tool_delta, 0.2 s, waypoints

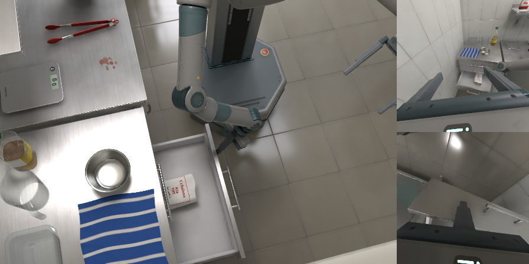R 129 1808 598, -47 84 -27, 53 3 -85, 0. L 470 1022 513, -73 48 -49, -57 -4 82, 128. Camera 2319, 2 93 36, 100 -2 0

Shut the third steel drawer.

R433477544519491497500 L499500499500500500500
